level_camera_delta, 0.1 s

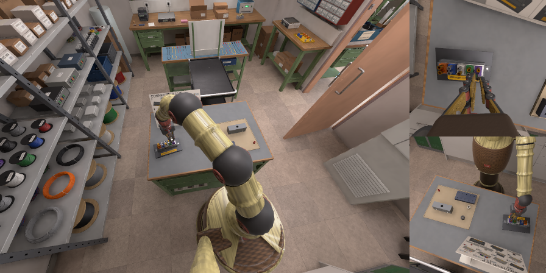R -248 900 539, 0 100 -1, 89 0 46, 10. Base. Camera 1028, 0 85 53, 100 0 0

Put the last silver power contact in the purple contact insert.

R501502500500500500490 B500500500
